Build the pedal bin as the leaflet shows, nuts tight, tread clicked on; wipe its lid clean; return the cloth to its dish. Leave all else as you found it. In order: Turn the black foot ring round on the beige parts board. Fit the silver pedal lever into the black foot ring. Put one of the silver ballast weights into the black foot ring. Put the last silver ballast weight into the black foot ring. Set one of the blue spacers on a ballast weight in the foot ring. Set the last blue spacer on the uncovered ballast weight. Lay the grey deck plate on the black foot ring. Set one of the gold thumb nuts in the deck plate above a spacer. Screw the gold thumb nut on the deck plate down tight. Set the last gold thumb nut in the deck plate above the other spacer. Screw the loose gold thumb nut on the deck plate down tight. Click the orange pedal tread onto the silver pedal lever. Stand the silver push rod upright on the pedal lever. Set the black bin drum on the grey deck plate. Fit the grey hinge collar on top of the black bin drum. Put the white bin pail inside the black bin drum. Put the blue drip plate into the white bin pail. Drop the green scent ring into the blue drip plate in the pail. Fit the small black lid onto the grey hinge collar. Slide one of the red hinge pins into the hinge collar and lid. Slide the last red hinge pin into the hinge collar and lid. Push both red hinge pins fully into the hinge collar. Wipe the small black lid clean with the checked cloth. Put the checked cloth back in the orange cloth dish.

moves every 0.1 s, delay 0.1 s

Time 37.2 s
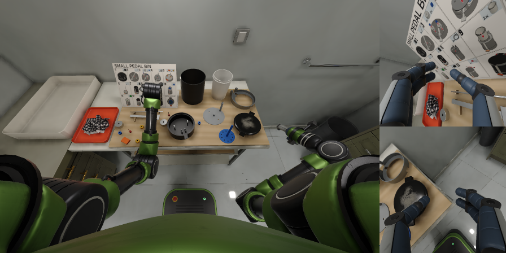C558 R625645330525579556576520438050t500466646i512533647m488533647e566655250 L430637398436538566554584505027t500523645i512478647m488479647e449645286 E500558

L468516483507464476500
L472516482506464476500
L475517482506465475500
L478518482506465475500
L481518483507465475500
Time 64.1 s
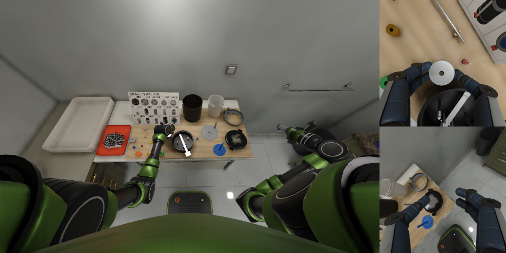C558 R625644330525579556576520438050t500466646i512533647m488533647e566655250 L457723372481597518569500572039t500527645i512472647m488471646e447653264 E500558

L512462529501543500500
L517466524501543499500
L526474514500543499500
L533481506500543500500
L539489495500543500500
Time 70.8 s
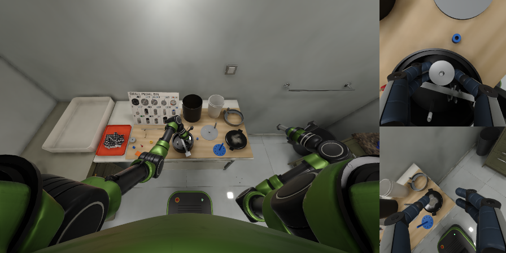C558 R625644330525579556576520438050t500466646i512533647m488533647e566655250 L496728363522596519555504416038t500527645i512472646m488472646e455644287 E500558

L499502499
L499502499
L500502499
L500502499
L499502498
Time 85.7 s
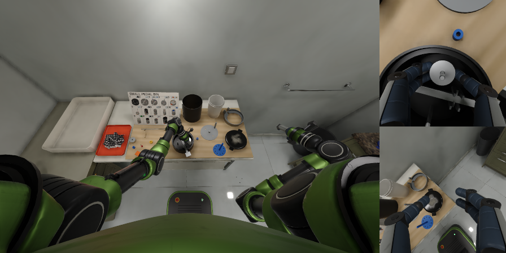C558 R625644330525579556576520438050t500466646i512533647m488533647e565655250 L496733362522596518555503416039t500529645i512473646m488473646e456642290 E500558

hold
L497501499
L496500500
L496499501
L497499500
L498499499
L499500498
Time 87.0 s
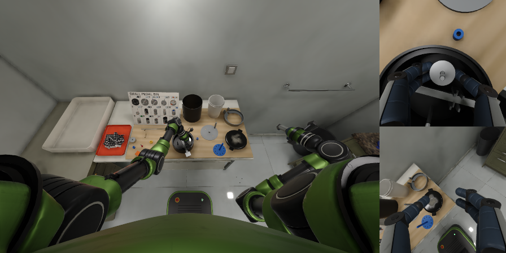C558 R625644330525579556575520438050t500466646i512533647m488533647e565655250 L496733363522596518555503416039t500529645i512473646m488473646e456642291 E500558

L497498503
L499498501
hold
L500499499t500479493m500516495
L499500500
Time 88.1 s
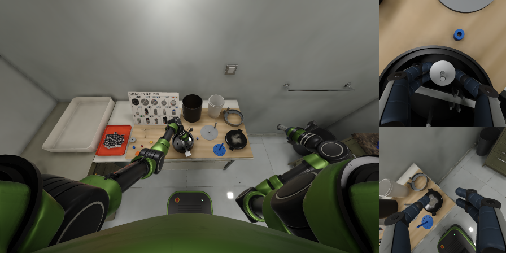C558 R625644330525579556575520438050t500466646i512533647m488533647e565655250 L496733363522596518555503416038t500529645i512473646m488473646e456642292 E500558

L499500499
L499501499
hold
hold
L500499501
L500499500
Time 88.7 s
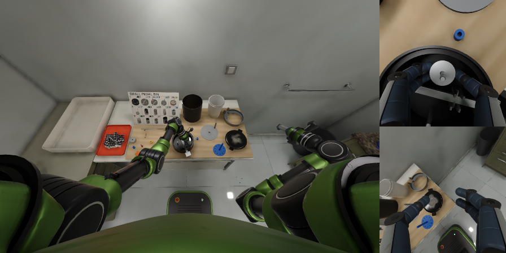C558 R625644330525579556576520438050t500466646i512533647m488533647e565655250 L496733363522596518555503416038t500529645i512473646m488473646e456642292 E500558

L500500500
hold
L500501499
hold
L500500499
L500500500
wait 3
L499498499500500500500
hold
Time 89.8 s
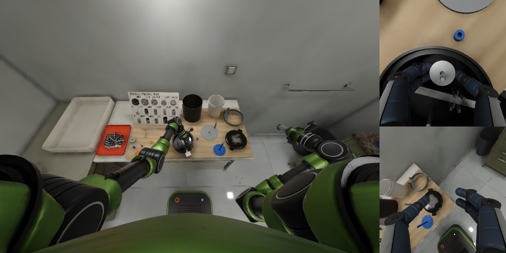C558 R625644330525579556576520438050t500466646i512533647m488533647e566655250 L496733363522596518555503416038t500528645i512473646m488473646e456641292 E500558

hold
hold
hold
hold
hold
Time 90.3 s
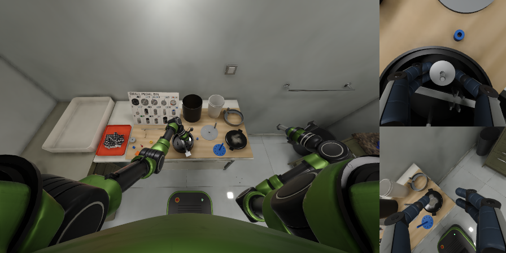C558 R625644330525579556576520438050t500466646i512533647m488533647e565655250 L496733363522596518555503416038t500528645i512473646m488473646e456642292 E500558

hold
L499499499t500485496i500513496m500512497
Lt500496499i500504499m500503499
Lt500501500i500499500m500499500
Lt500502500i500498500m500498500
Lt500503500i500497500m500497500
Lt500503500m500497500
Li500498500
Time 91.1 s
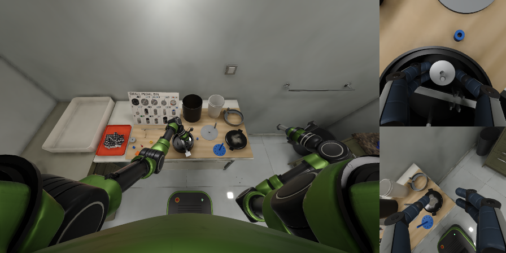C558 R625644330525579556576520438050t500466646i512533647m488533647e565655250 L496733363522596518555503416046t500532645i512470646m488469646e456642292 E500558

Li500498500
Li500498500
hold
Lt500501500
Lm500499500
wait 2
L500494499
L500487499
L500477499
L499468499
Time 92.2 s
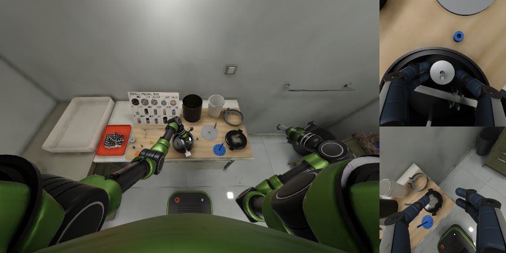C558 R625644330525579556576520438050t500466646i512533647m488533647e565655250 L496731363522596518555503416049t500534645i512468646m488467646e456642291 E500558

L495462499500504500500
L490460500501509500500
L480462499506516501500
L470465500513522502500
L459474499520527504500
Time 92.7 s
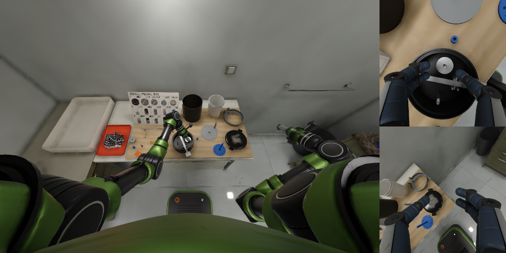C558 R625644330525579556575520438050t500466646i512533647m488533647e565655250 L493717363524595519546506411049t500534645i512468646m488467646e454645286 E500558

L452484499525531506500
L448492498526536510500
L446497499524541513500
L445498500519546517500
L445499501514549519500
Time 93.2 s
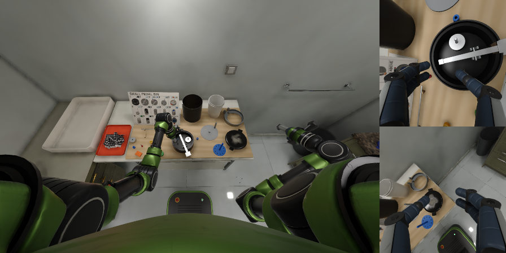C558 R625644330525579556576520438050t500466646i512533647m488533647e566655250 L475712364527589537500538408049t500534645i512468646m488467646e449650275 E500558

L445499502506551521500
L445500503499552522500
L445499504490550521500
L446499504483546520500
L446499505475539517500
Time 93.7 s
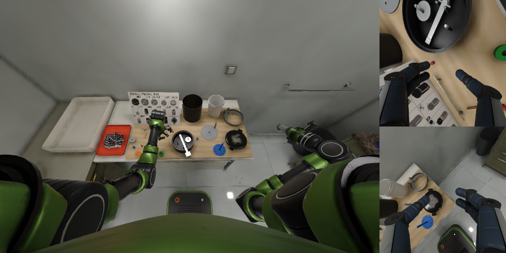C558 R625644330525579556576520438050t500466646i512533647m488533647e566655250 L453712365524594522434533433049t500534645i512468646m488467646e447650277 E500558

L446499505471534514500
L446498505476533511500
L446498503484535508500
L446498501493538505500
L445499500498541503500
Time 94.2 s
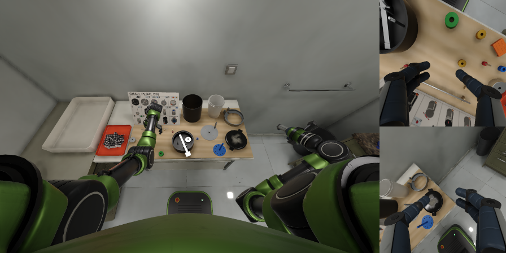C558 R625644329525579556576520438050t500466646i512533647m488533647e566655249 L432712366510598484405504468049t500534645i512468646m488467646e445640294 E500558

L445499500501542502500
L445499500502543502500
L446499501503543502500
L447501502503543501500
L448505501503542501500
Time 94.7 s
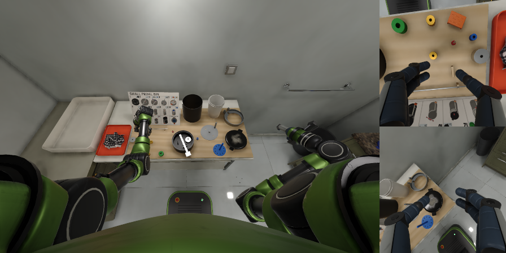C558 R625644330525579556576520438050t500466646i512533647m488533647e566655250 L411712367498599483403502524049t500534645i512468646m488467646e440644288 E500558

L450509500503542501500
L455514500503540501500
L461518500503536500500
L470518500503529500500
L479516500502522500500
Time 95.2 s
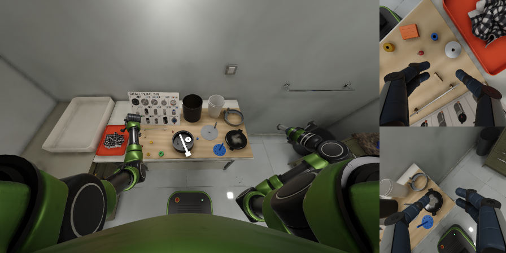C558 R625644330525579556576520438050t500466646i512533647m488533647e566655250 L393717367491599489429501570049t500534645i512468646m488467646e435648279 E500558

L488510499502514500500
L494505499
hold
L499500499
hold
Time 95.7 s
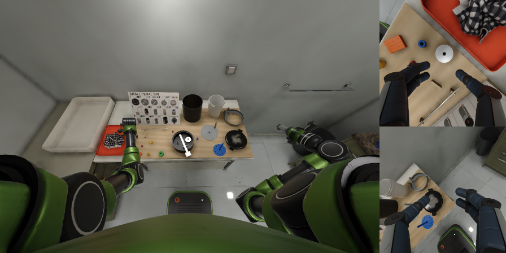C558 R625644330526579556576520438050t500466646i512533647m488533647e566655250 L389720368489599493441500581049t500534645i512468646m488467646e433649277 E500558

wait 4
L501500498
hold
hold
L500499499
hold
hold
L496503497t500506500i500493500m500494500
L491508494499500500500
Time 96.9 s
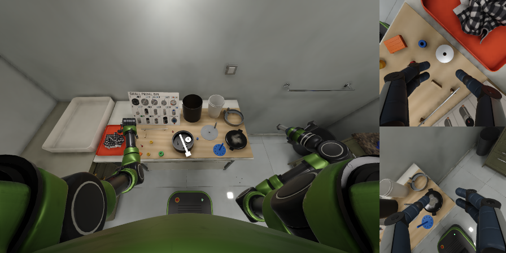C558 R625644330526579556576520438050t500466646i512533647m488533647e566655250 L389720367489599493441500581049t500534645i512468646m488467646e433649277 E500558

L485516491
L482521490499501501500
L484525492i500499500
L488526494
L493524496
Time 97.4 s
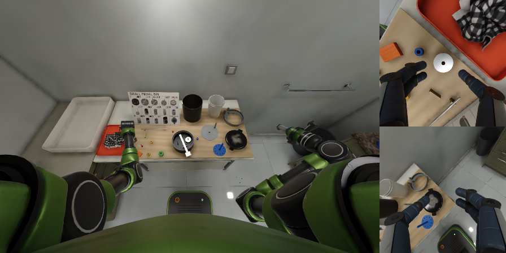C558 R625644330525579556576520438050t500466646i512533647m488533647e566655250 L384726365489599491441500581061t500540645i512461646m488462646e431648278 E500558

L497521497
L499514498
hold
hold
hold
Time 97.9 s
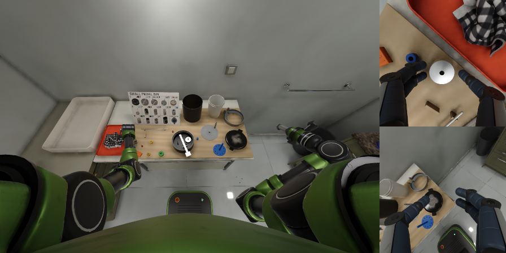C558 R625644330526579556576520438050t500466646i512533647m488533647e566655250 L382734364488599491442500581061t500540645i512461646m488462646e430647280 E500558

hold
Lt500496500i500504500m500504500
Lt500495500i500505500m500505500
hold
Lt500495500i500505500m500505500
Lt500495500i500505500m500504500
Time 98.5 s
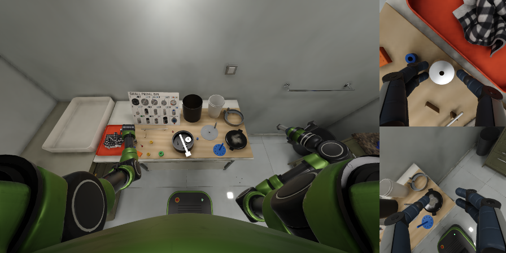C558 R625644330526579556576520438050t500466646i512533647m488533647e566655250 L382734364488599492442500581053t500535645i512465646m488466646e430647280 E500558

Li500505500m500504500
Lt500496500i500505500m500504500
Lt500496500i500505500m500504500
Lt500496500i500499500m500504500
Lt500501500i500501500m500499500
Lt500493498i500506498m500505499
Lt500485496i500514497m500512498
Lt500478493i500518496m500517496
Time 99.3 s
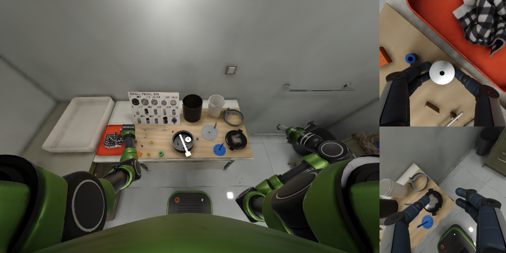C558 R625644330526579556576520438050t500466646i512533647m488533647e566655250 L382734364488599491442500581040t500529645i512471646m488472646e430647280 E500558

Li500517496
Lt500479493i500517496m500516496
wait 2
L500492499
L500483499
L500471499
L501461500
L503455499500501500500
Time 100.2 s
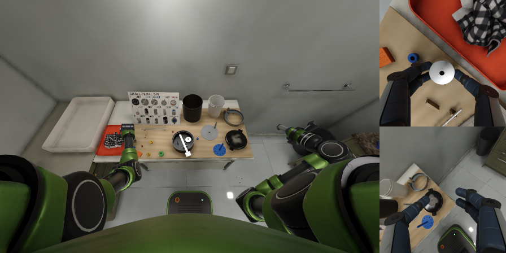C558 R625644330526579556576520438050t500466646i512533647m488533647e566655250 L382731364488599491442500581039t500528644i512471647m488472646e431648278 E500558

L506454499
L515462498500502500500
L526473497
L541484496500502500500
L554491495500502500500
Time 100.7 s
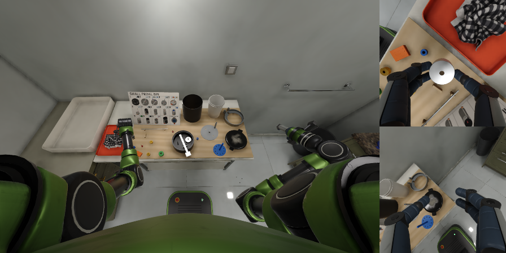C558 R625644330526579556576520438050t500466646i512533647m488533647e566655250 L386716364488599492443500582039t500528644i512471647m488472646e434650274 E500558

L569495494500503500500
L581497493500503499500
L589498493500504499500
L593499492
L594499492500503500500
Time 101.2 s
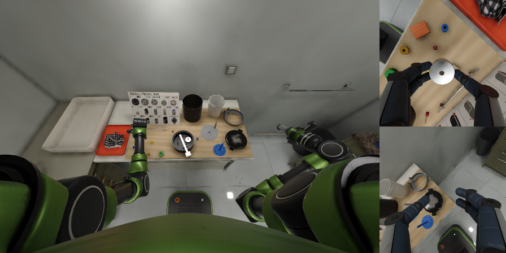C558 R625644330526579556576520438050t500466646i512533647m488533647e566655250 L412714362488599492446500584039t500528644i512471647m488472646e442653266 E500558

L594499492500503500500
L594499492500504499500
L593498492500504499500
L589498493500504499500
L583498493
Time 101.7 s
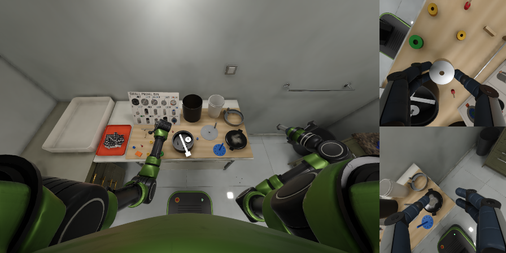C558 R625644330526579556575520438050t500466646i512533647m488533647e566655250 L449714360487599493450500587039t500528644i512471647m488472646e449654263 E500558

L572499494500503499500
L559498495t500480494i500518495m500517495
L544498496
L531498496
L518498497
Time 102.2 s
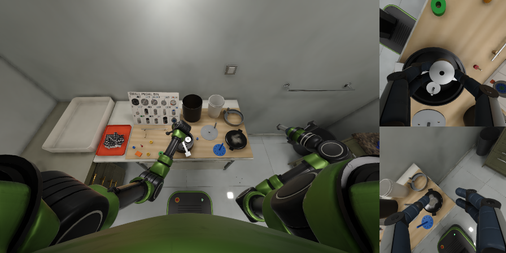C558 R625644330525579556575520438050t500466646i512533647m488533647e565655250 L476714358487599494453500588039t500528644i512471647m488472646e456652267 E500558

L509499498
hold
hold
hold
L499498499500501500500
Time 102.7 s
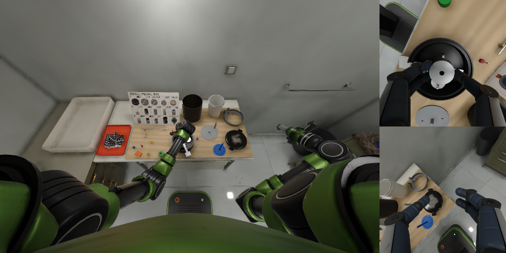C558 R625644330525579556576520438050t500466646i512533647m488533647e565655250 L481714358488599493453500588039t500528644i512471647m488472646e457651268 E500558

hold
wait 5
L498498499
hold
hold
hold
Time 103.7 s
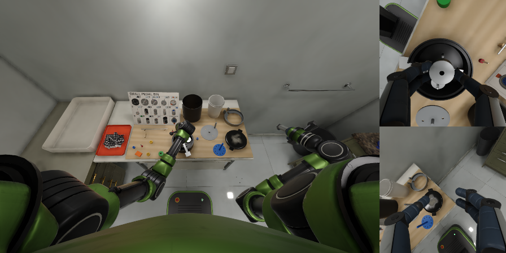C558 R625644330525579556576520438050t500466646i512533647m488533647e565655250 L481714358488599494454500589039t500528644i512471647m488472646e457651268 E500558

L499499499
L497500498
L496501498
L494502497499500499500
L494503496
L493503496
L493504496
